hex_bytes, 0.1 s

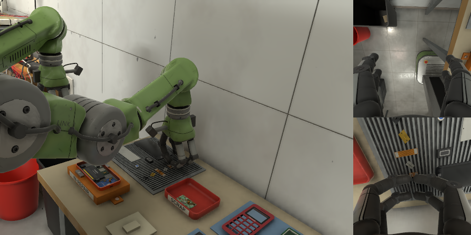R 47 449 717, 8 100 5, -55 0 83, 3, tips 19 -9 131, 18 10 131, -18 10 130, -18 -9 130. L -322 379 818, 0 100 0, 68 0 -73, 126, tips 18 74 147, 18 -74 147, -18 -74 147, -18 74 147. Base. Camera 1205, 4 40 92, 99 -10 0

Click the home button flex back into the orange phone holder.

803800817800800800F94800800800800800800800800800800800800800800800800800800000800800800800800800800800800800800800800800800
